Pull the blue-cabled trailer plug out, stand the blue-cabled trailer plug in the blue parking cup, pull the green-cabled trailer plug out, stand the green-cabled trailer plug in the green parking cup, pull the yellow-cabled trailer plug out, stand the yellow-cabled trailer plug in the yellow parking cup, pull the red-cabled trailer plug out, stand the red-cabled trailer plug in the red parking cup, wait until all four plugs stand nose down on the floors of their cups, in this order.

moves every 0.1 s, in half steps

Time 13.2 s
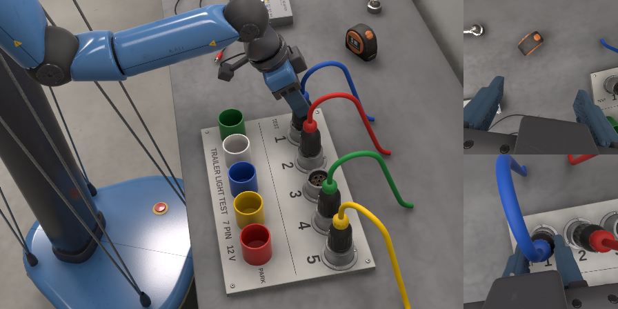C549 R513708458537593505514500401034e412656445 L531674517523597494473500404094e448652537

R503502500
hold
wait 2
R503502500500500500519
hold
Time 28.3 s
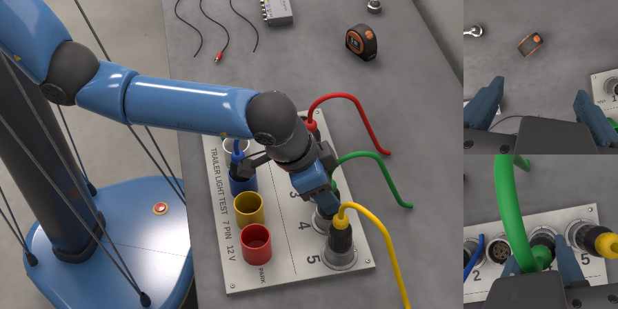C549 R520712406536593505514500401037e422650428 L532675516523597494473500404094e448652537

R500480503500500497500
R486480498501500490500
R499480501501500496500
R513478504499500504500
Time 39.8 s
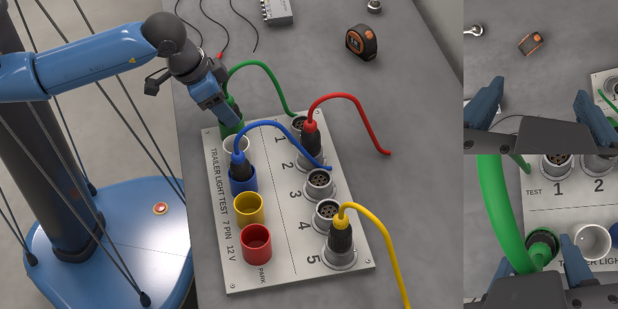C549 R478711461537592509524500403050e377660440 L531674517523597494473500404094e448652537

R471422493
R470408492
R477402490
R489404482499500501504
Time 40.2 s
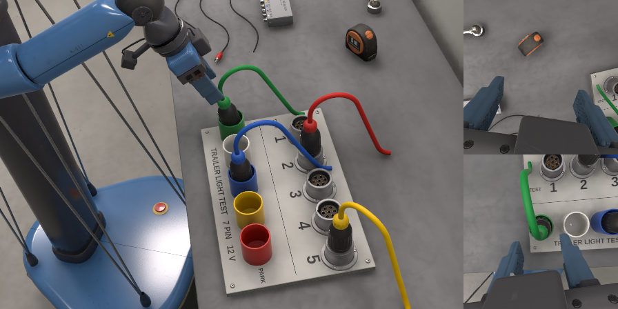C549 R472692459537592509524500403050e375660440 L531674517523597494473500404094e448652537

R515424457
R535450432501502501500
R545476414501504501500
R549494410499504501500
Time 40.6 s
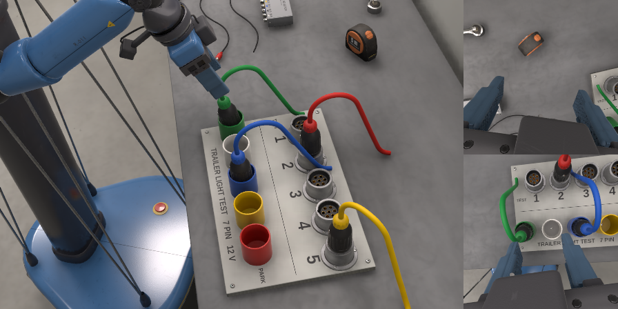C549 R477680445536593509523501403054e384661441 L531674517523597494473500404094e448652537

R551500408499504499500
R551500408499506499500
R549500410
R551502411499504501500
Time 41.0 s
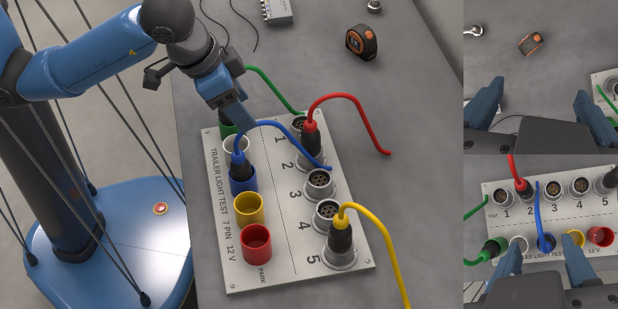C549 R489680425537593508520500402054e397659438 L531674517523597494473500404094e448652537

R552502410500504500500
R551500408499504499500
R551500408499506499500
R551504411
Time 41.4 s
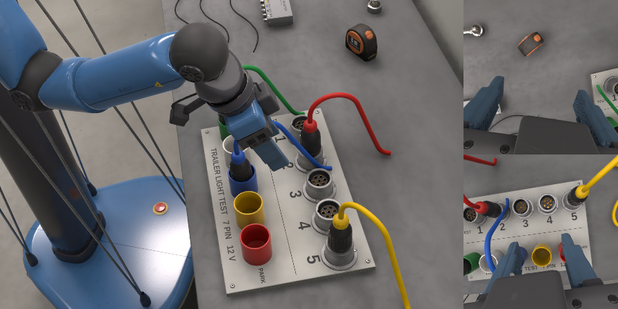C549 R500681405537593507517501401054e410656430 L531674517523597494473500404094e448652537

R554516417499504499500
R556532427497504500500
R553554448
R547570472499502499500
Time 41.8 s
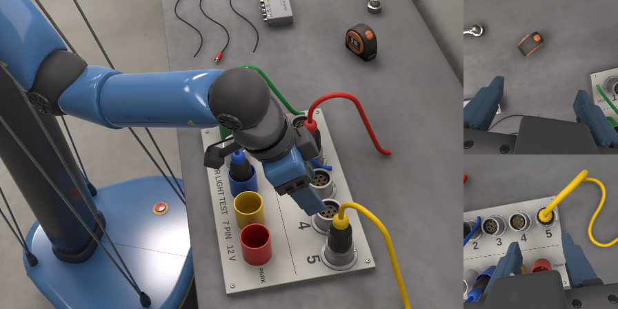C549 R512688389537593506515500401054e421650421 L531674517523597494473500404094e448652537

R535566491
R523550502
R510526504
hold
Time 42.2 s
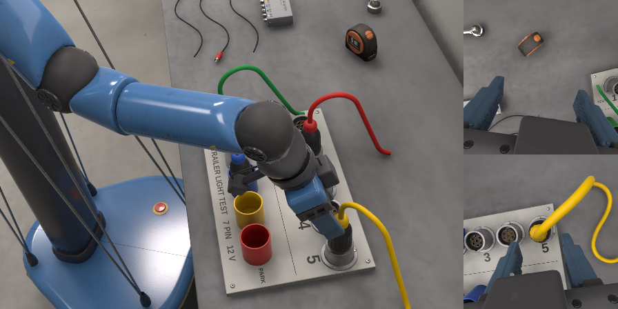C549 R518699387537593505514500401054e425648420 L532674517523597494473500404094e448652537

hold
hold
hold
hold
R501502501
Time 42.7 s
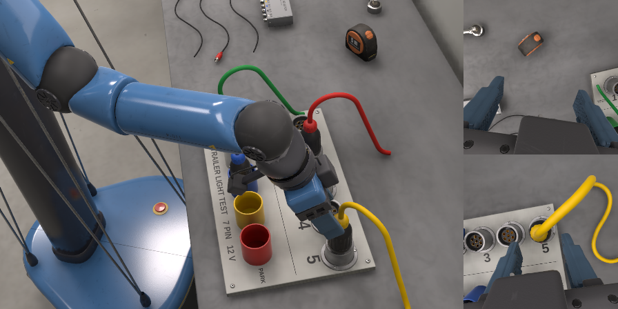C549 R518699388537593505514500401054e424648420 L531674517523597494473500404094e448652537

hold
hold
hold
R506518503
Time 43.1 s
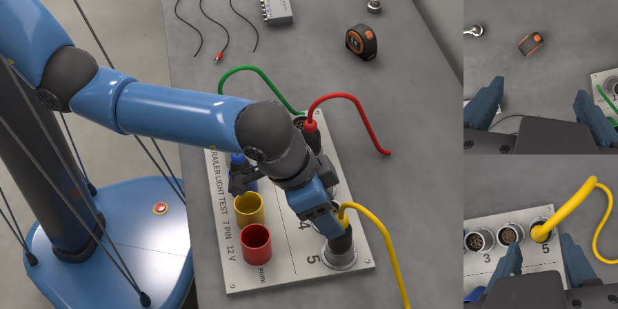C549 R518700388537593505514500401054e424648420 L531674517523597494473500404094e448652537

R513538504
R517542502
R517538502
R514534502
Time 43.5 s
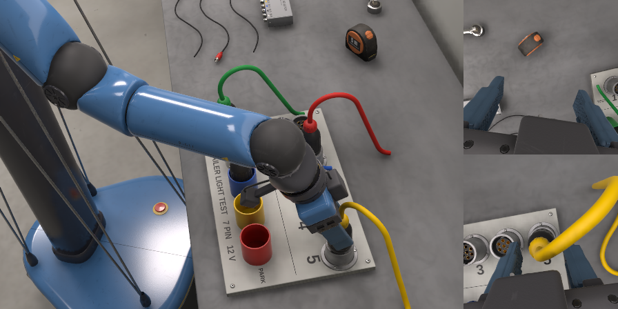C549 R522709389537593505514500401054e428646420 L531674517523597494473500404094e448652537

R510526501
R504512501
hold
hold
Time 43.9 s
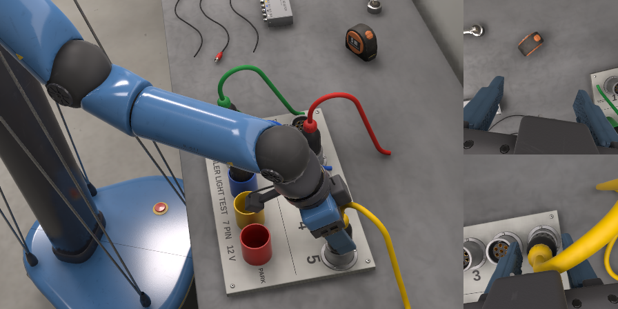C549 R523712389537593505514500401054e429644419 L531674517523597494473500404094e448652537

R500500500500500500460
R500500500500500500460
R500500500500500500460
hold
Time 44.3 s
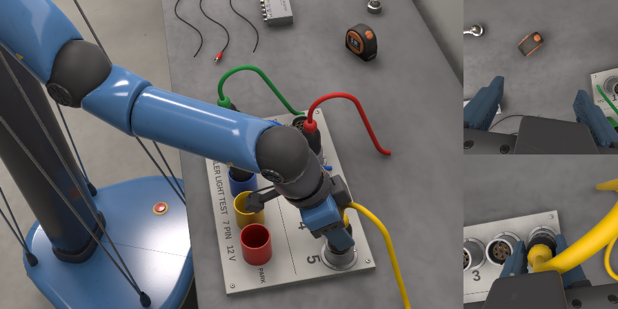C549 R523712389537593505514500401037e430644419 L531674517523597494473500404094e448652537

R500498500500500500461
hold
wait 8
R490490499501500499500
R486484498
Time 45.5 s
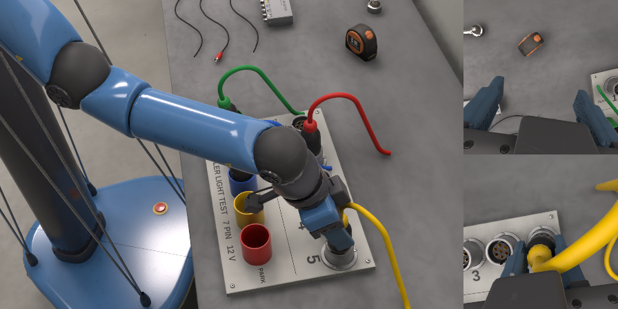C549 R523712389538592505514500401037e429645420 L532675517523597494473500404094e448653537

R500480503500500503500
R513480504500500506500
R501480501501500499500
R486480498500500492500
